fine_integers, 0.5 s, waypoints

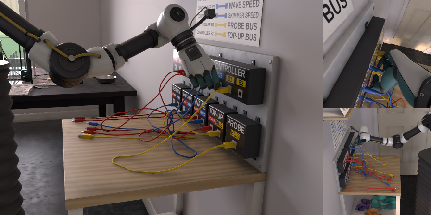R 519 -589 188, 52 -7 -85, -50 -84 -23, 13, tips 17 26 107, 18 64 108, 7 44 67, -10 41 59, -22 41 53. Base. Camera -237 -1114 373, 69 67 -26, 70 -72 1
51877,-58923,18830,-28138,8684,-8167,1342,1655,2573,10662,1753,6450,10770,661,4379,6663,-1023,4136,5886,-2196,4069,5304,0,0,0

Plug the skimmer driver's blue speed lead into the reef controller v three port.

48945,-57150,21776,-28124,8355,-7998,1501,1761,2772,10592,1610,7045,10744,661,4386,7358,-1026,4101,6280,-2126,3852,5822,-1,1,-11
